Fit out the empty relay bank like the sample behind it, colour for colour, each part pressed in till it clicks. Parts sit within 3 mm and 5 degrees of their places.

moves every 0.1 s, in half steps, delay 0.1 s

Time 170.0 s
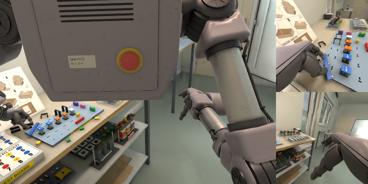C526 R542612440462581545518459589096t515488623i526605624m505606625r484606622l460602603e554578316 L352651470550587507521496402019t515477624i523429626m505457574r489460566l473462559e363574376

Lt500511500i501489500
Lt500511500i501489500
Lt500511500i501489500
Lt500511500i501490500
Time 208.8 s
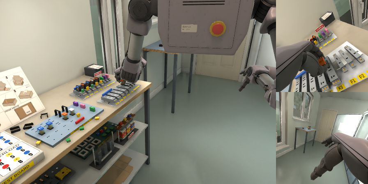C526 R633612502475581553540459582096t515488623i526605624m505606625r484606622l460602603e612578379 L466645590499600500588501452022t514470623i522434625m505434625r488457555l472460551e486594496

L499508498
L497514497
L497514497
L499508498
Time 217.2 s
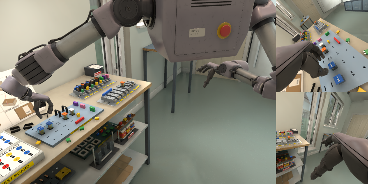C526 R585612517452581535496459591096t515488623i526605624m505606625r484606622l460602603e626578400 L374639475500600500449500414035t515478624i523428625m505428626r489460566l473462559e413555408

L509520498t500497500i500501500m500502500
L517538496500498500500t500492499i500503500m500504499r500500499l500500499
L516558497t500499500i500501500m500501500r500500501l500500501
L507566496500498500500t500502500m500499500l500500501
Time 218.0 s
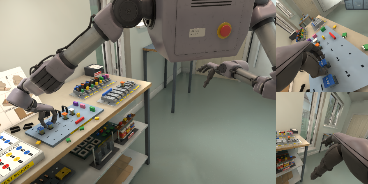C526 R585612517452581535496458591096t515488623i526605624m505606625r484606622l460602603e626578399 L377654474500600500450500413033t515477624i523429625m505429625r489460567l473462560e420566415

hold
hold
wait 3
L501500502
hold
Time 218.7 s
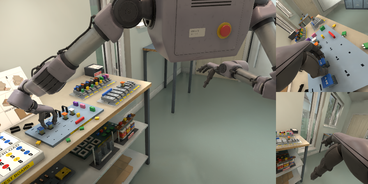C526 R585612517452581535496459591096t515488623i526605624m505606625r484606622l460602603e626578399 L377655474500600500450500413033t515477624i523429625m505429625r489460567l473462560e420567415

hold
hold
Lt500497500i500503500m500504500
Lt500495500i500505500m500505500
Lm500505500
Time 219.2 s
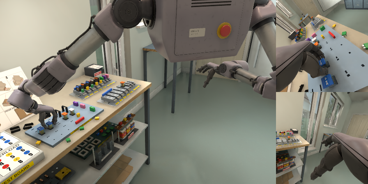C526 R585612517452581535496459591096t515488623i526605624m505606625r484606622l460602603e626578400 L377655474500600500450500413030t515476624i522431625m505431625r489460567l473462560e420567415

Lt500496500i500505500m500505500
Lt500496500i500505500m500505500
Lt500496500i500505500m500505500
Lt500501500i500503500m500501500
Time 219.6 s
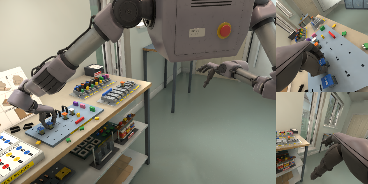C526 R585612517452581535496459591096t515488623i526605624m505606625r484606622l460602603e626578400 L377655474500600500450500413020t515472625i522437626m505437626r489460567l473462560e420567415

Lt501486496i500506498m500506497r500500498l500500498
L500500500t503471489i499512495m500512494r500500497
Lt505461482i499518493m500517491r500500497l500500497
Lt505464483i499518493m500517491r500500497
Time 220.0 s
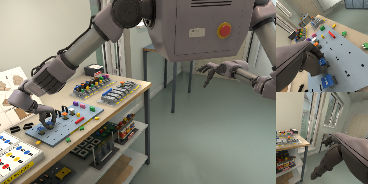C526 R585612517452581535496459591096t515488623i526605624m505606625r484606622l460602603e626578399 L377655474500600500450500413016t515469624i522438625m505438625r489460564l473462558e420567415

Lt505464483i498519492m500519491r500500497l500500498
Lr500500497l500500498
Lr500500497l500500498
hold
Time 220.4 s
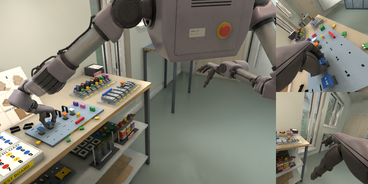C526 R585612517452581535496459591096t515488623i526605624m505606625r484606622l460602603e626578399 L377655474500600500450500413016t515469624i522438625m505438625r489460560l473462555e420567415

Lr500499497l500499498
L500492500
L500476500
L507458512r500499499l500499498
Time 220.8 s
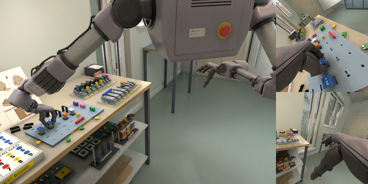C526 R585612517452581535496459591096t515488623i526605624m505606625r484606622l460602603e626578399 L377654474500600500450500413016t515469624i522438625m505438625r488459557l473461553e420566415

L524444532
L550442557
L573452577r500499499l500499499
L581464591500498497500
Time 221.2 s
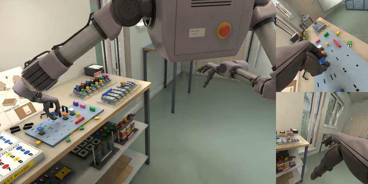C526 R584612517452581535496459591096t515488623i526605624m505606625r484606622l460602603e626578400 L384643482499600500450500413016t515469624i522438625m505438625r488458557l472461552e417560408

L588474599
L586480600500498500500
L586486600
L585490598
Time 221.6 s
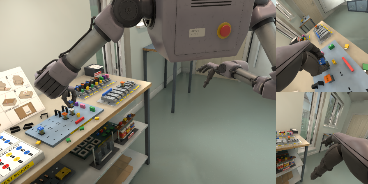C526 R585612517452581535496458591096t515488623i526605624m505606625r484606622l460602603e626578399 L404638505500600499451499413016t515469624i522438625m505438625r488457556l472460551e426573415

L588492599502498499500
L585498596
L585502598
L588504601501498502500
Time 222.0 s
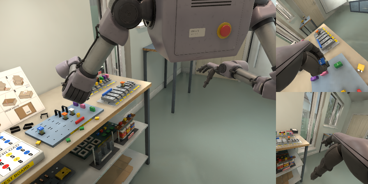C526 R584612517452581535496458591096t515488623i526605624m505606625r484606622l460602603e626578399 L420637523501600500452500412016t515469624i522438625m505438625r488457556l472460551e437584427

L587508597
L583516592
L575524586500500500500
L558530566500498500500
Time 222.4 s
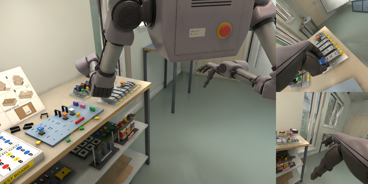C526 R585612517453581535496458591096t515488623i526605624m505606625r484606622l460602603e626578399 L439640546500600500453500412016t515469624i522438625m505438625r488457556l472460551e460590453

L534532537
L512528511
L501516502
L499506498
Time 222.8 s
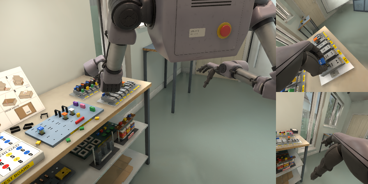C526 R585612517452581535496458591096t515488623i526605624m505606625r484606622l460602603e626578399 L444646550500600500454500411016t515469624i522438625m505438625r488457556l472460551e465590458

hold
hold
L500500500
hold
L500504500
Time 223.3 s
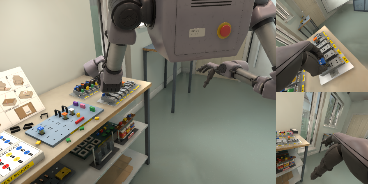C526 R585612517452581535496459591096t515488623i526605624m505606625r484606622l460602603e626578399 L444646550500600500454500411016t515469624i522438625m505438625r488457556l472460551e465590458

L500508497500502500500
L500508497503504500500
L500506497
L499506498
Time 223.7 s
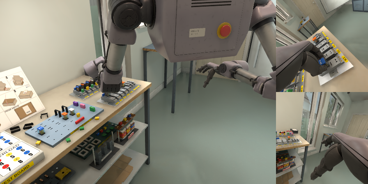C526 R585612517452581535496459591096t515488623i526605624m505606625r484606622l460602603e626578400 L444647550500600501452501412016t515469624i522438625m505438625r488457556l472460551e465590458

L499506498
L499506498
L500510497
L500516494
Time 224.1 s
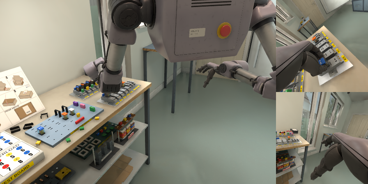C526 R585612517452581535496458591096t515488623i526605624m505606625r484606622l460602603e626578400 L444648550500600502452501412016t515469624i522438625m505438625r488457556l472460551e465590457

L502520493
L502524490
L504528489
L505530488
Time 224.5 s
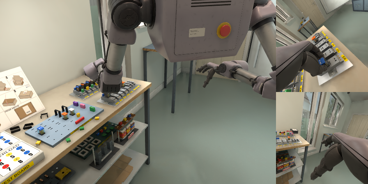C526 R584612518452581535496458591096t515488623i526605624m505606625r484606622l460602603e626578400 L444649550500600503452502412015t515469624i522438625m505438625r488457556l472460551e465590457

hold
hold
L502514493t503472489i499515495m500514494
L500506497t501490497i500505498m500505498
L499502498t500501500i500499500m500501500
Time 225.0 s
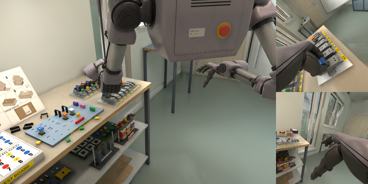C526 R584612518452581535496458591096t515488623i526605624m505606625r484606622l460602603e626578400 L444650550500600502452502412016t515469624i522438625m505438625r488457556l472460551e465590457

L500498500m500499500
hold
Lt500500499i500499500m500499500
L498498501t500502500i500498500m500498500
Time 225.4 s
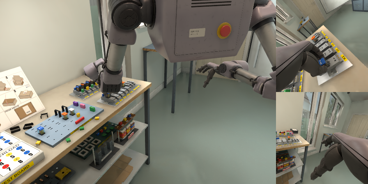C526 R585612517452581535496458591096t515488623i526605624m505606625r484606622l460602603e626578400 L444650550500600501452501412020t515471624i522436625m505436625r488457556l472460551e465590458

Lt500507500i501493500m500493500r500501503l500501502
Lr500502506l500501504
L500498500r500503507l500501504
L500486500t500501500i500499500r500501506l500501505
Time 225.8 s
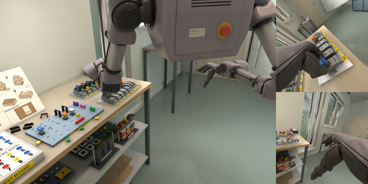C526 R585612517452581535496459591096t515488623i526605624m505606625r484606622l460602603e626578400 L444649550500600501452501412033t515478624i523429625m505429625r489460561l473461554e465590458

L500472500r500500504l500501504
L497462497l500501504
L494456490499502498500t500500501
L473454465496504498500r500500501
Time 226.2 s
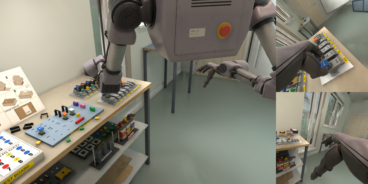C526 R585612517452581535496459591096t515488623i526605624m505606625r484606622l460602603e626578400 L443642549500600501452501412034t515478624i523429625m505429626r489460565l473462559e463590456

L453456438492506496500
L437466415491508495500
L429472403492508494500
L425482398494506492500
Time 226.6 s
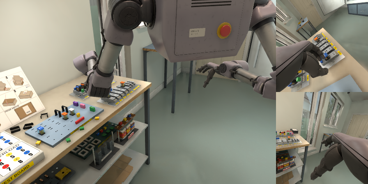C526 R585612517452581534495459591096t515488623i526605624m505606625r484606622l460602603e626578400 L432634533503600496448498415034t515478625i523429625m505429626r489460566l473462560e449589443

L426488400494506492500
L425492398495504494500
L424494400496502495500
L424498400496502495500
